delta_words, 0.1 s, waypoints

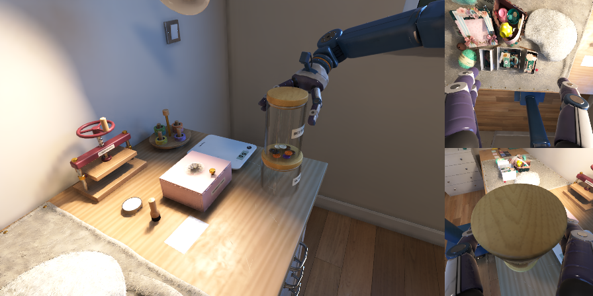R 152 272 602, -63 53 -57, -67 -1 74, 126, tips 0 -75 145, 12 71 147, -12 71 147. L -368 163 52, -2 100 1, 50 0 87, 126, tips 0 75 145, 12 -74 147, -12 -74 147. Camera 522, -3 53 85, 100 5 0

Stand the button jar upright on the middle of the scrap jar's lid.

R right 59 away 50 tipaway 0t500500500i500503499m500503499 L up 1 tipaway 0
